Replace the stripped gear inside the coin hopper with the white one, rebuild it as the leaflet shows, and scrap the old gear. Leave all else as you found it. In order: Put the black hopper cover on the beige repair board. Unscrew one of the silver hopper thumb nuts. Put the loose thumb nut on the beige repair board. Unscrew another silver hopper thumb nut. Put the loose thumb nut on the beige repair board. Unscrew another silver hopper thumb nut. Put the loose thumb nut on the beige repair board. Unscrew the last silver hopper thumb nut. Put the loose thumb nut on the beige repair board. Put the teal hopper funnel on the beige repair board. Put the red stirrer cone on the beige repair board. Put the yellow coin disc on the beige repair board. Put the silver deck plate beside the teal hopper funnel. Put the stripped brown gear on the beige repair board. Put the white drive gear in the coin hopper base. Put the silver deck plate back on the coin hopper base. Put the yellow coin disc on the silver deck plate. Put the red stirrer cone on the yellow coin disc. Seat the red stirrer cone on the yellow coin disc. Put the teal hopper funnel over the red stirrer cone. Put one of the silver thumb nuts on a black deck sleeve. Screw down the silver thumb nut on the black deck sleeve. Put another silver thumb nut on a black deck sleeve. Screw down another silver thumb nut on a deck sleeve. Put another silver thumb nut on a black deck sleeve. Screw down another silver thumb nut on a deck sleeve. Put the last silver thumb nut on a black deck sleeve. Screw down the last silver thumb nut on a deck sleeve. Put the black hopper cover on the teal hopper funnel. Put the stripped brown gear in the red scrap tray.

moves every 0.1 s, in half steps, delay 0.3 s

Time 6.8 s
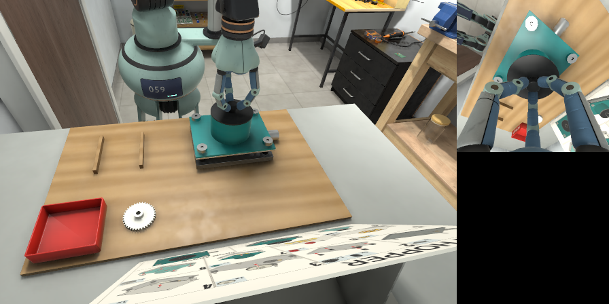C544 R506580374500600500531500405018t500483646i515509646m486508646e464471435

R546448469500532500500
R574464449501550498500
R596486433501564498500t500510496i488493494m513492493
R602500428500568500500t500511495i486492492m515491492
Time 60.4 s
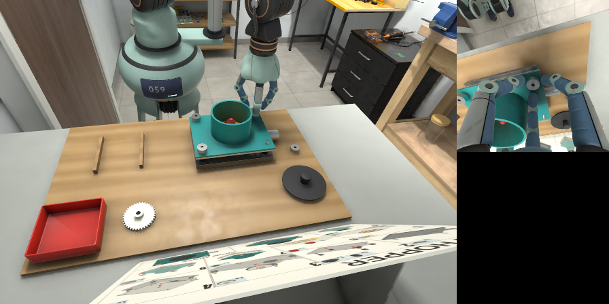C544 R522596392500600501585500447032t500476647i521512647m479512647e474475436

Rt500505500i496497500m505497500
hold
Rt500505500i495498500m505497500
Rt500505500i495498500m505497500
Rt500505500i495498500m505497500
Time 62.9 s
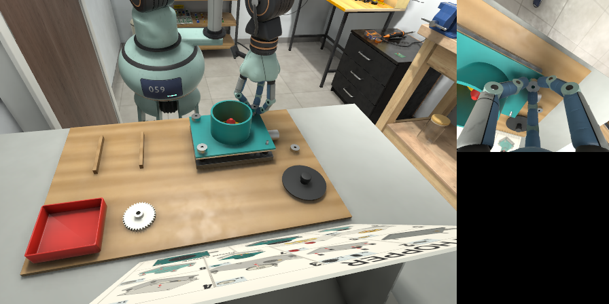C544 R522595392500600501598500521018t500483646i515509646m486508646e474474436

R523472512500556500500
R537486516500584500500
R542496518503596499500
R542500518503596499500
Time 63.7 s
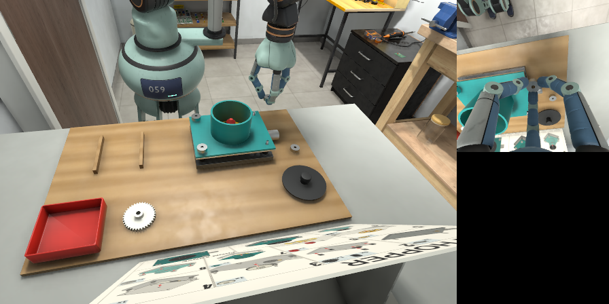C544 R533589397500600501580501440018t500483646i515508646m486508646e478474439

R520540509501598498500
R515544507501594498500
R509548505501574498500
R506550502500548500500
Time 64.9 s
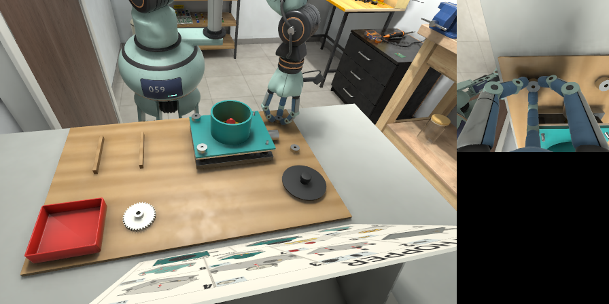C544 R541609401500600500469500405020t500482646i516509647m485509647e489484434

hold
hold
hold
R500474500t500504500i495497500m504497500
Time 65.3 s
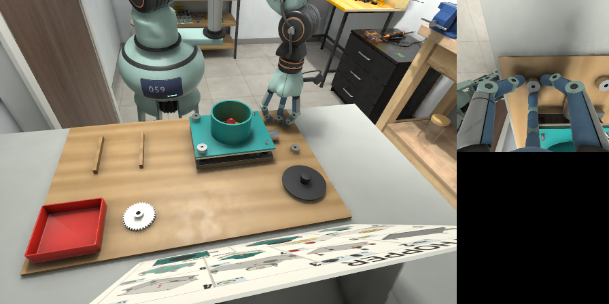C544 R541609401500600500469500405034t500475646i522513647m479513647e489484434

R498446499500504500500
R488420498500524500500t500504500i495497500m505497500
R475406494500548500500t500504501i495497500m505497500
R454410487502570501500t500504501i495497500m505497500
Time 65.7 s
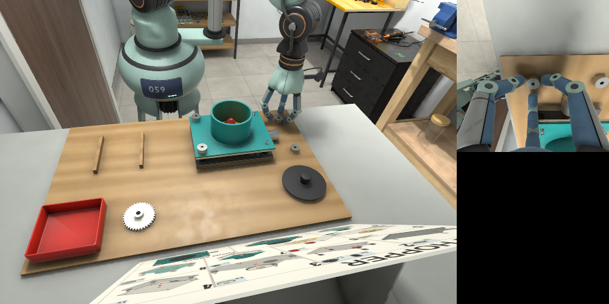C544 R541605401500600500468500405030t500477646i520511647m480512647e488483435

R435426479502586501500t500505500i495497500m505497500
R420452474502590501500t500506500i495497500m505497500
R406472471502592501500t500506500i495497500m505497500
R399488469500592500500t500506500i495497500m505497500
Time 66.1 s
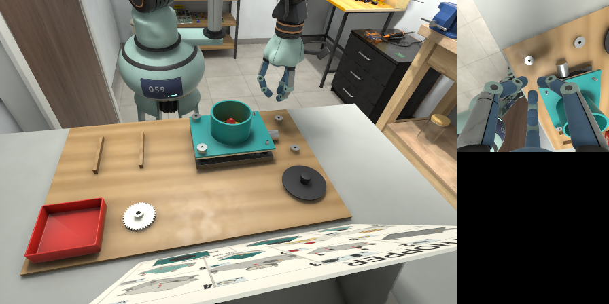C544 R532585398500600500427501432016t500483647i513508647m486508647e475472441

R399496469499592502500t500506499i494497499m505497499
R399500469501592503500t500506499i494497499m506497499
R401502469502592501500i498499499m503499499
R399508469499592502500t500504498i494497497m506497497
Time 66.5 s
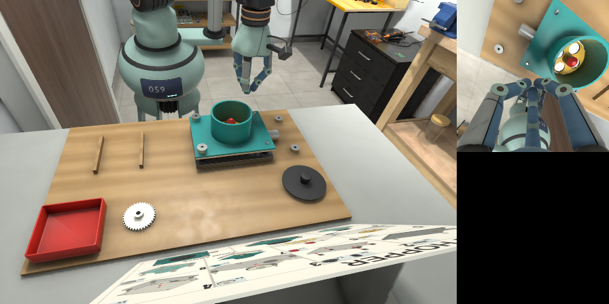C544 R511581392501600500400501495002t500491647i507504647m492504647e463466444

R408516472499586502500t500504498i494496497
R434528478499564502500i494496497
R462536487499538502500
R485526495499518502500
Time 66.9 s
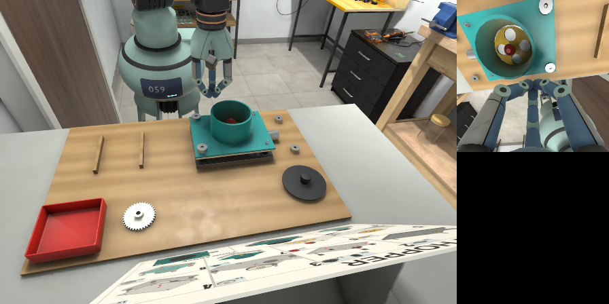C544 R489583385501600501420500559000t500492647i506504647m493504647e455465444

R496510499
hold
hold
R499524502500504500500
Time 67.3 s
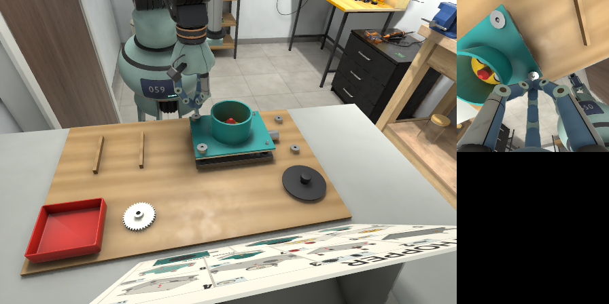C544 R484588384500600500432500573000t500492647i506504647m493504647e455466441

R499548502500498500500
R499552502500456500500
R500540500500408500500
R499524502500386500500
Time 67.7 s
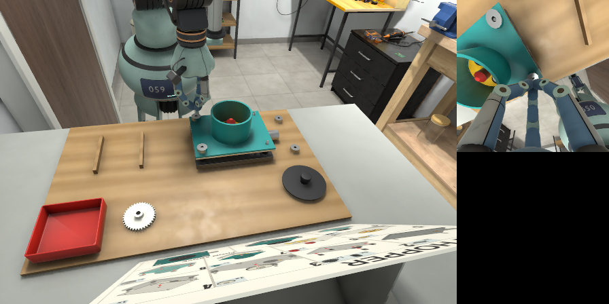C544 R484591384500600500432500574000t500492647i506504647m493504647e456466440

R501524503499380502500t500507497i491494495m510495495
R501524503501380503500
R499524502501382503500
R499524502502382501500
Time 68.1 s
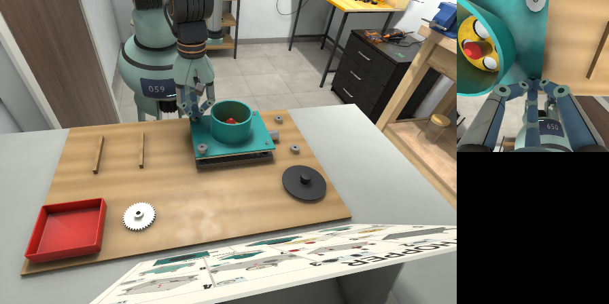C544 R484595384500600500400500504000t500492647i506504647m493503646e457468437

R499524502502380501500
R499524502501382503500t500507497
R499522502499380502500
R497520501499380502500
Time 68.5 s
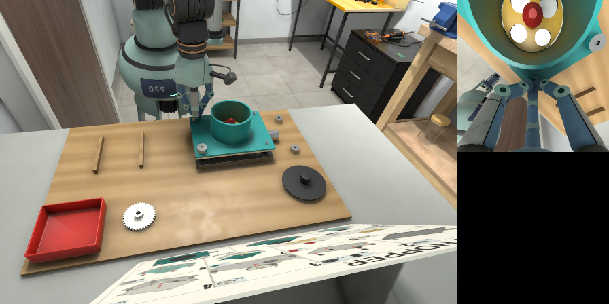C544 R484595384501600500434500425000t500493646i506504647m493504646e457468437

R497520501501382503500i491494495
R500518500501382503500
R498516499502382501500
R498516499500382500500
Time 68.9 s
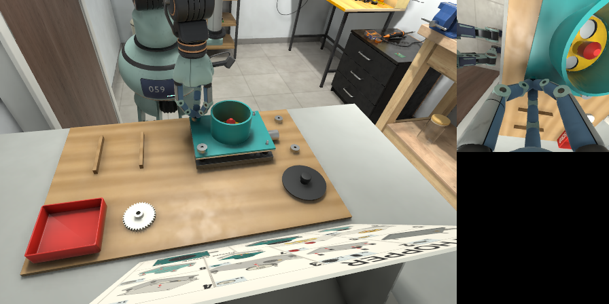C544 R484595384500600499506499400000t500493646i506504647m494504646e457468437

R500516500499380502500
R500516500499380502500
R500516500499380502500
R500516500499380502500
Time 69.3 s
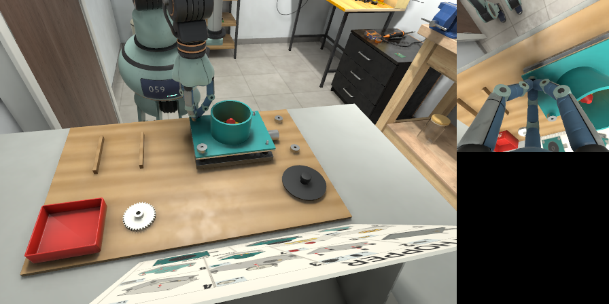C544 R484595384500600500587500451000t500493646i505504647m493504647e457468437

R500516500499380502500
R500516500502380501500
R500516500502382501500
R500516500500380500500
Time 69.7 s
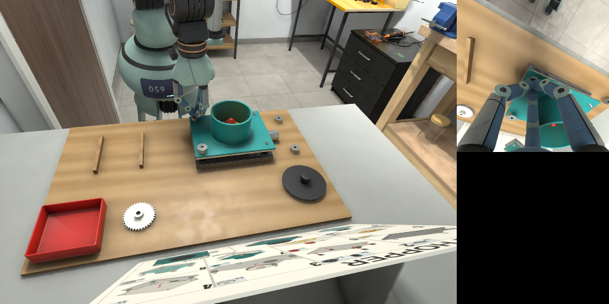C544 R484595384500600500593500538000t500493646i505504646m493503647e457468437

R500516500499382502500
R500516500499380502500
R502514501500396500500
R500494500500480500500
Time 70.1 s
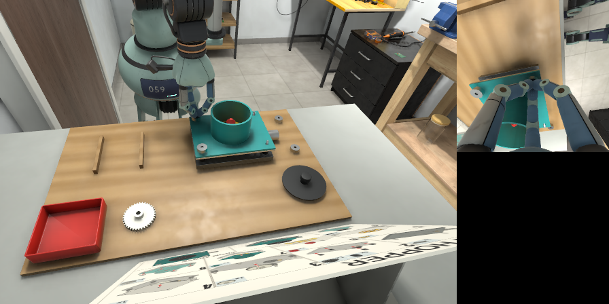C544 R484595384500600500539500592000t500493646i505504646m493503647e457468437

R500478500500570500500
R502478501501610498500
R499492502501618498500
R500502500502618501500
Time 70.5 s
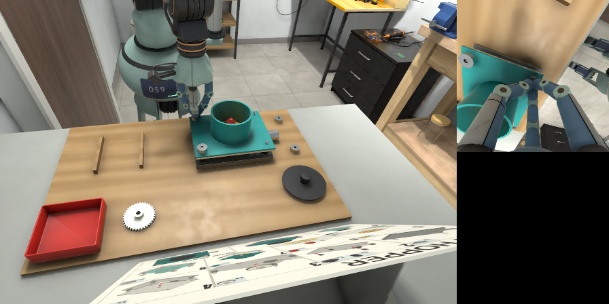C544 R484594384500600500502500600000t500493647i506504647m494504647e457468438

R500504500502618501500
R500504500501620498500
R500504500501620498500
R500504500500620500500t500503498i495497497m505497497
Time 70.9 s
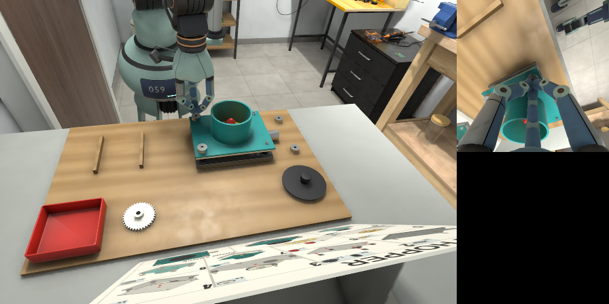C544 R484592384500600501584500554000t500493647i506504647m494504647e456467439

R500504500500616500500
R500504500501618498500
R500504500501620498500
R500504500502620501500
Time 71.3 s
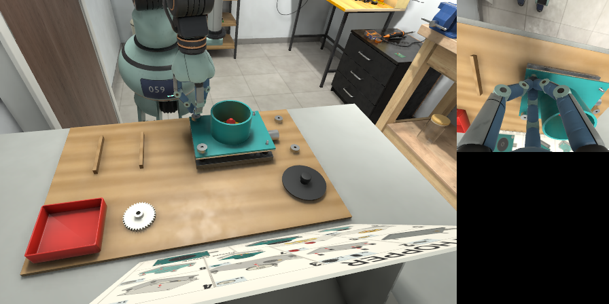C544 R484593384500600500595500468000t500492647i506504647m493503647e456467439

R500504500502618501500
R500502500501618498500
R500502500501618498500m505497497
R499500502500620500500
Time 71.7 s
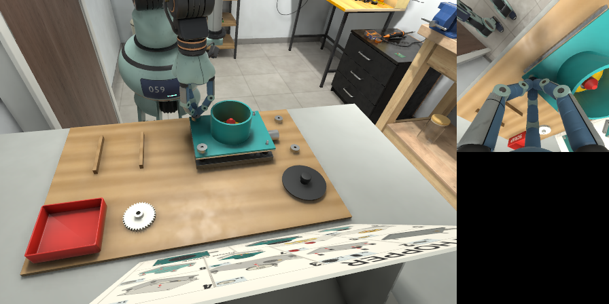C544 R484593384500600501544501410000t500492647i506504647m493503647e457468438

R500500500500618500500i495497497
R500500500500616500500
R500502500500618500500
R500500500501618498500
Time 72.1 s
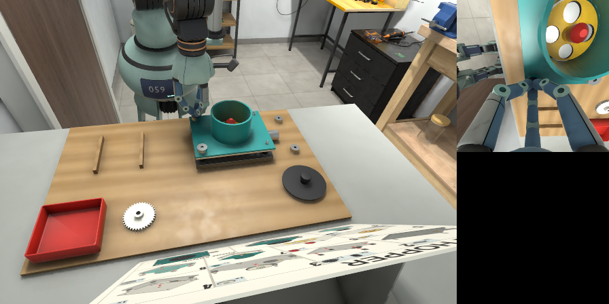C544 R484594384500600500447500415000t500492647i506503647m493503647e457468438

R500500500501620498500
R500500500500618500500
R500500500500618500500
R500500500500618500500
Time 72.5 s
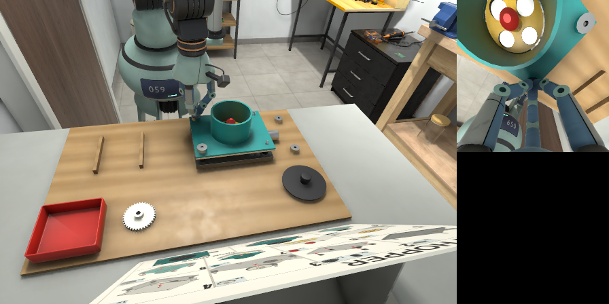C544 R484594384500600501403501476000t500492647i506503647m493503647e457468438

R499502502500602500500
R500512500500518500500
R500522500500432500500
R500516500500390500500i496497497m504497497
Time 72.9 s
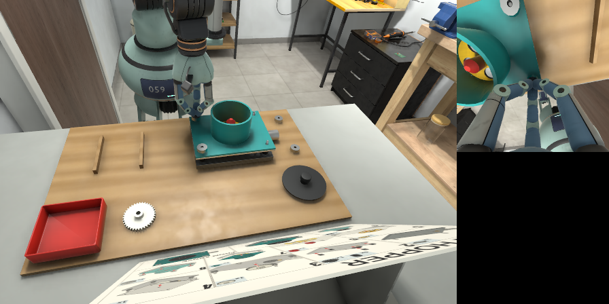C544 R484594384500600500425500566000t500492647i506503647m493503647e457468438

R502516501500382500500t500506497i492494495m509495495
R502516501499382502500t500507497i491494495
R500516500499380502500
R500516500502378501500
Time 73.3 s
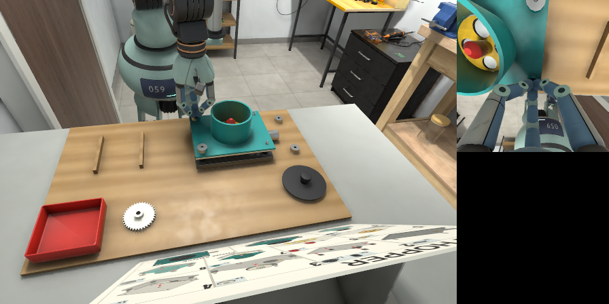C544 R484595384500600500400500505000t500493646i506504646m493504646e457468437

R499516502502380501500i491494495m510495495
R499516502499380502500
R499516502499378502500
R499516502501380503500
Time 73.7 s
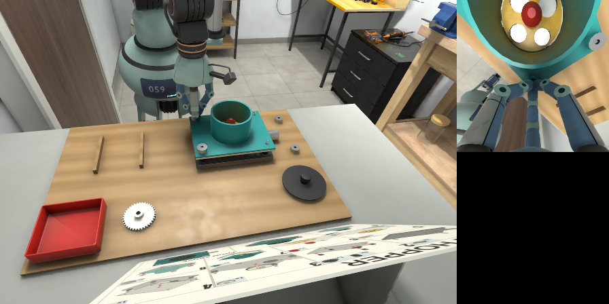C544 R484595384501600500433501426000t500493646i506504646m493504646e457468437

R500516500502382501500
R499516502500380500500
R499516502499380502500
R500516500499380502500
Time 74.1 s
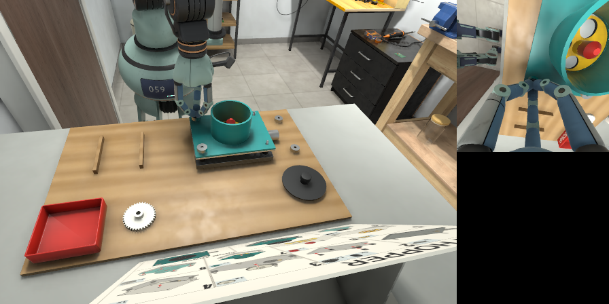C544 R484595384500600500516500401000t500493646i506504646m493504646e457468437

R500516500501380503500
R500516500499380502500
R500516500500380500500
R500516500500378500500
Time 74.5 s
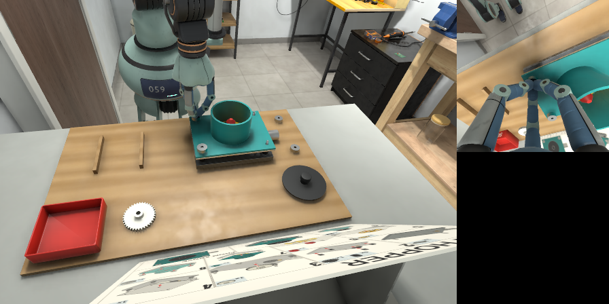C544 R484595384500600500587500451000t500493646i505504646m493504646e457468437

R500516500499380502500
R500516500499380502500
R500516500499380502500
R500516500499382502500
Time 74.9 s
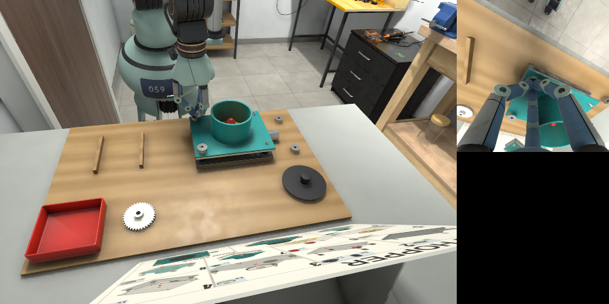C544 R484595384500600500593500537000t500493646i505504646m493503646e457468437

R500516500502380501500
R500516500502380501500
R500516500500386500500
R500516500500428500500
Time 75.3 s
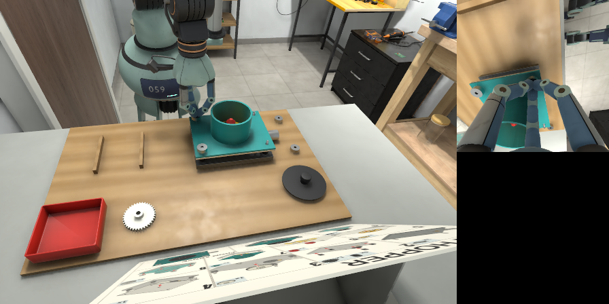C544 R484595384500600500540500592000t500493646i505504646m493503646e457468437

hold
hold
R500516500500498500500
hold
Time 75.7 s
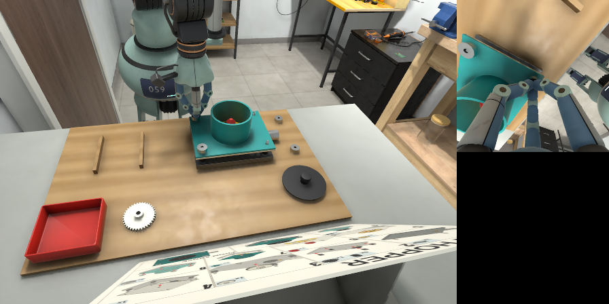C544 R484595384500600500477500597000t500493646i505504646m494503646e457468437

R500512500500508500500
R500494500502550501500
R500476500502594501500
R500476500500614500500
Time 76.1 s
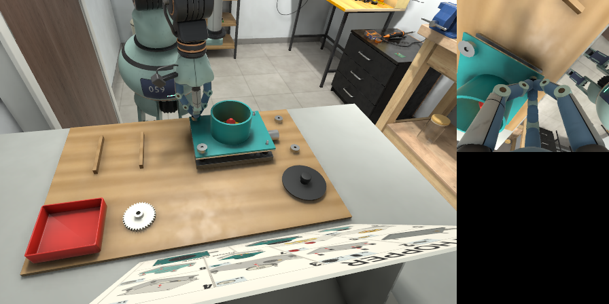C544 R484595384501600500479500598000t500493646i506504646m494503646e457468437

R499492502500616500500
R500504500501618498500
R501506498501620498500
R500504500500620500500
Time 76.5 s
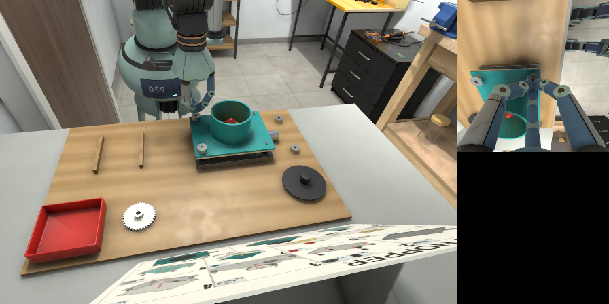C544 R484591384500600500553500585000t500493646i506504647m494503646e456467439

R500504500500620500500
R502504501501618498500t500504499i495497498m505497498
R500504500501616498500
R500504500503618499500t500504498
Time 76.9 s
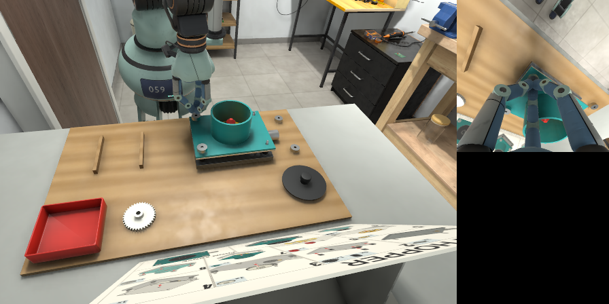C544 R484592384500600500599500511000t500493646i506504647m494503646e456467439

R500504500503618499500i494496497m506497497
R500504500500620500500
R500504500500620500500
R499502502501618498500
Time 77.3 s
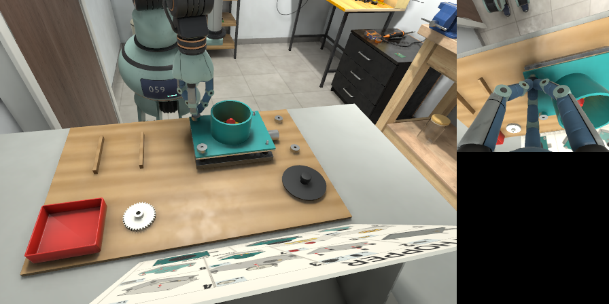C544 R484593384500600501579500439000t500493647i506504647m493504647e456467438

R500502500501618498500
R500500500500616500500
R500500500502616501500t500504498
R500500500501620498500i495496497
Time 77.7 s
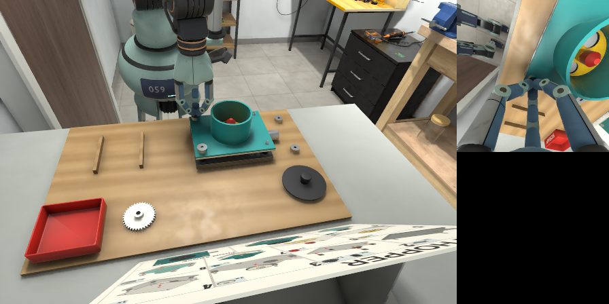C544 R484593384500600500500500400000t500492647i506504647m493504647e457468438

R500502500500618500500
R500500500500620500500m505497497
R500500500500620500500
R500500500501618498500
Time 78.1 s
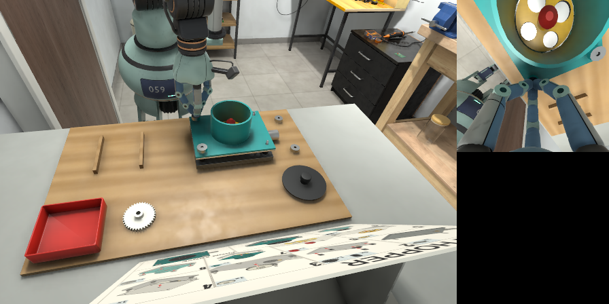C544 R484594384500600500416500445000t500492647i506504647m493504647e457468438

R500500500501618498500
R500500500500618500500
R499502502500602500500
R499512502500520500500i495497497
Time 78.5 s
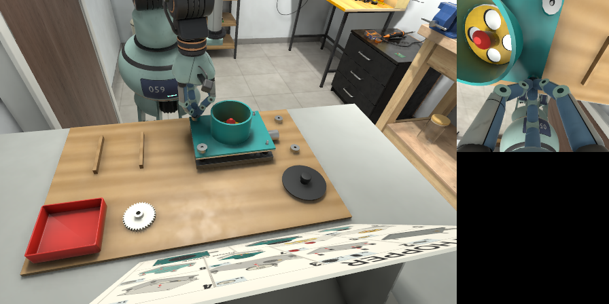C544 R484594384501600500405500531000t500492647i506503647m493503647e457468438

R500522500500430500500t500504498
R501518498500390500500
R501518498499382502500t500507496i491494495m509495495
R502516501499380502500m510495495
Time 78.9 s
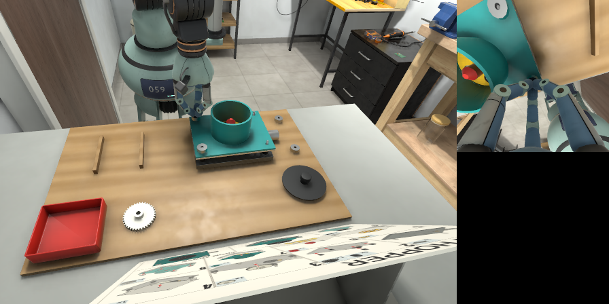C544 R484595384500600500412500547000t500492647i506504647m493503647e457468437

R502516501500378500500i491494495
R502516501502380501500t500507497m510495495
R502516501501378503500
R502516501500380500500
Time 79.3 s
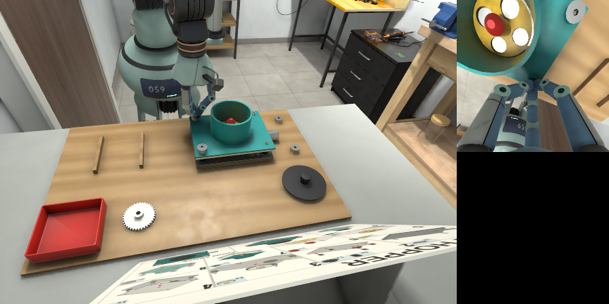C544 R484595384500600500404500473000t500493646i505504646m493503646e457468437

R501516503500378500500
R499516502500380500500i491493495
R499516502501378503500
R499516502501380503500
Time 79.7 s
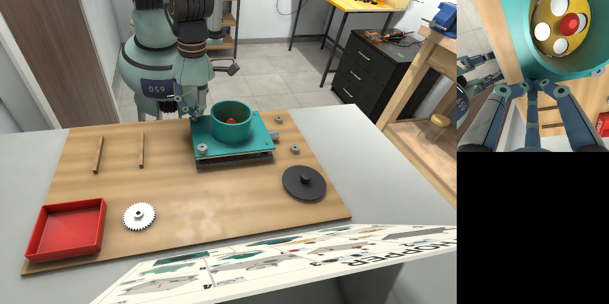C544 R484595384500600500472500404000t500493646i505504646m493503646e457468437

R499516502501378503500
R499516502500380500500
R499516502500378500500
R499516502501378503500
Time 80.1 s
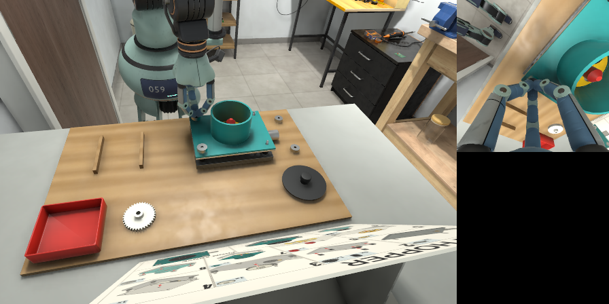C544 R484595384500600500548500412000t500493646i505504646m493503646e457468437

R499516502501382503500
R499516502499382502500
R499516502499378502500
R497516501499380502500
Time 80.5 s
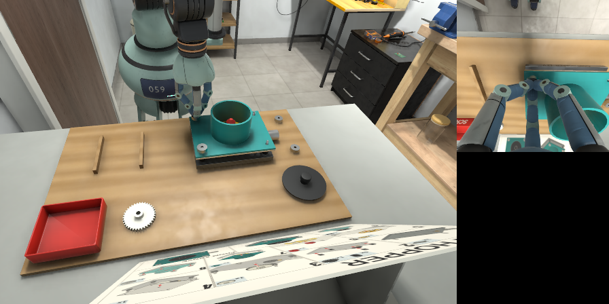C544 R484594384500600500600500493000t500493646i505504646m493503646e457468437

R497516501501378503500
R498516499501380503500
R498516499500378500500
R498516499500380500500
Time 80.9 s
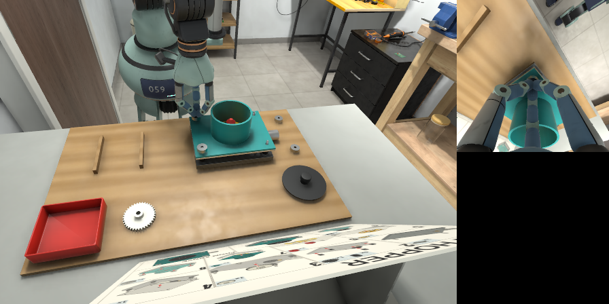C544 R484594384500600500568500573000t500493646i505504646m493503646e457468437

R500512500499394502500
R500494500499478502500
R500476500500568500500
R500478500501608498500
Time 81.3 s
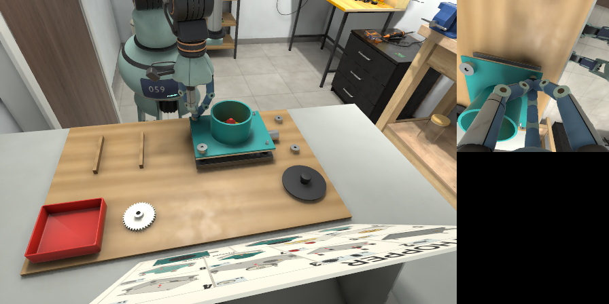C544 R484594384500600500497500600000t500493646i505504646m493503646e457468437

R500492500501618498500
R500502500502618501500
R500504500502620501500
R500504500500618500500
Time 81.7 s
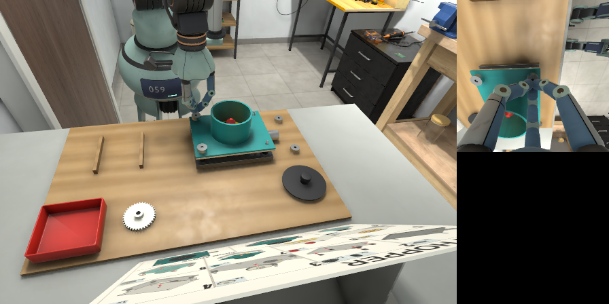C544 R484591384500600500553500585000t500493647i506503647m493503647e456467440

R500504500501618498500
R500504500501618498500t500504498i495497497m506497497
R500506500500618500500
R500504500500618500500
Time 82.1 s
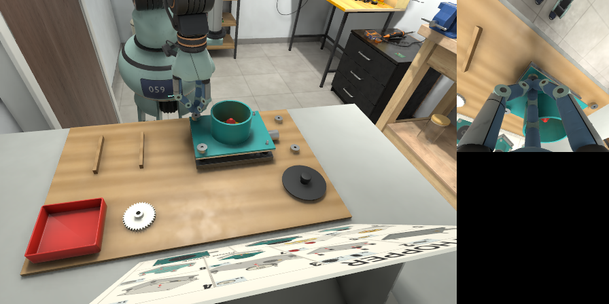C544 R484592384500600501599500511000t500493647i506503647m493503647e456467439

R500504500501618498500t500504498m506497497
R500504500501618498500
R500504500500618500500
R500502500502618501500
